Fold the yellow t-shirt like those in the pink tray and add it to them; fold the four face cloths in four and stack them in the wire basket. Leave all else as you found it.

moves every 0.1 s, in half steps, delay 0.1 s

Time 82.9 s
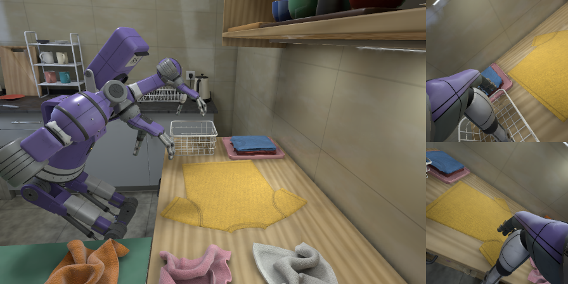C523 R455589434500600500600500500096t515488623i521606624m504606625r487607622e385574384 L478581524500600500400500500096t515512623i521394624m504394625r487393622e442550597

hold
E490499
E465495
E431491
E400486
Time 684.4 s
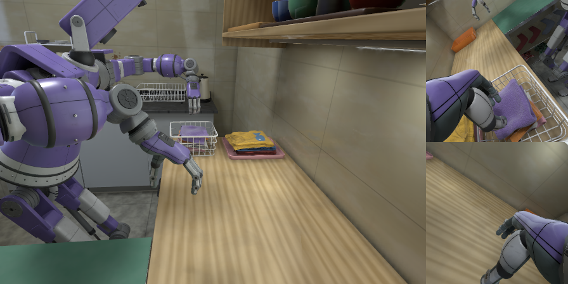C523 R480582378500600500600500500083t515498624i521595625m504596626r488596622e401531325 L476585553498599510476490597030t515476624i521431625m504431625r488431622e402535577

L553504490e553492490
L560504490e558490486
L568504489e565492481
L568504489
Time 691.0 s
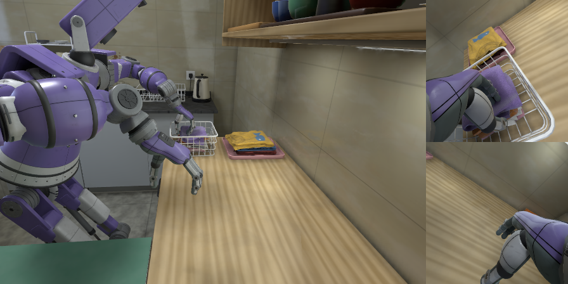C523 R480582378500600500600500500083t515498624i521595625m504596626r488596622e401531325 L468608535484599496404483476035t515479624i521428625m504428625r488428622e395538577

Li501499501m500499500
Lt500499500m500501500r500501500
Lt500495500i500504500m500505500r500505500
L500500500501500498500i500506500
L502502501t500496500i500506500m500505500r500505500
L500504500501500498500t500496500i500505500m500506500r500505500
L500502500502500496500t500496500i500506500m500505500r500505500
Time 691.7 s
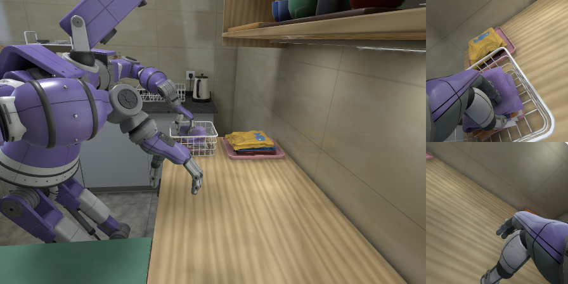C523 R480582378500600500600500500083t515498624i521595625m504596626r488596622e401531325 L468608535485599496404484476026t515474624i521433626m504434625r488433622e394538577

L500502500t500496500i500506500m500506500r500505500
L502502501499500497500t500496500i500506500m500506500r500505500
L502502501499500497500t500496500i500506500m500506500r500505500
L502502501500500496500t500496500i500507500m500506500r500505500
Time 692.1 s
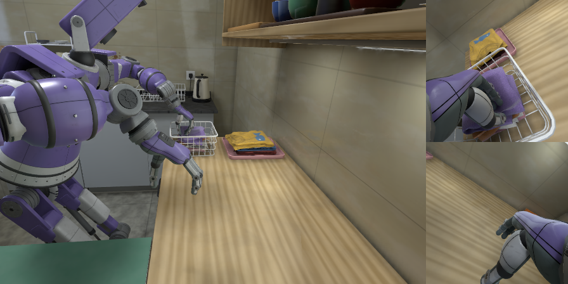C523 R480582378500600500600500500083t515498624i521595625m504596626r488596622e401531325 L468608535487599497404486476014t515469624i521440626m504441626r488439622e394538577

Lt499495500i500507500m500506500r500505500
L500502500501500498500t499495500i500507499m500506499r500505500
L500504500501500498500t500494500i500507498m500506499r500506500
L500502500501500498500t500493499m500506499r500506500
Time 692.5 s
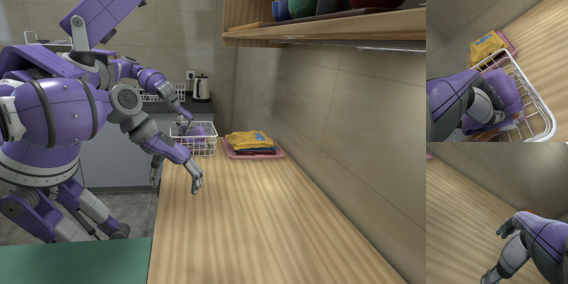C523 R480582378500600500600500500083t515498624i521595625m504596626r488596622e401531325 L469608535489599497404489476003t515466625i521448626m504447626r487445622e394538577

Lt500491499r500506499
Lt501485495i498508497m500503498r500505499
Lt503469487i497517493m501508496
L502502501t506457476i496526487m502512493
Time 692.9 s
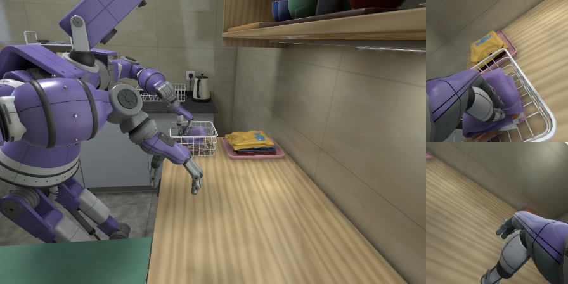C523 R480582378500600500600500500083t515498624i521595625m504596626r488596622e401531325 L469608535490599498403489476000t515464626i522449626m504452625r487451622e394538577

Lt506458475i496527485
Lt507466479i496523487
hold
hold
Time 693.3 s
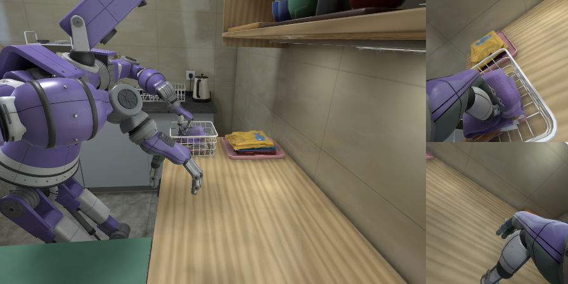C523 R480582378500600500600500500083t515498624i521595625m504596626r488596622e401531325 L469609535490599498403489476000t513452622i521454624m503454624r487453621e394538577

Lm503510494
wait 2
L500492500
L498482499
L498474499
L500472500
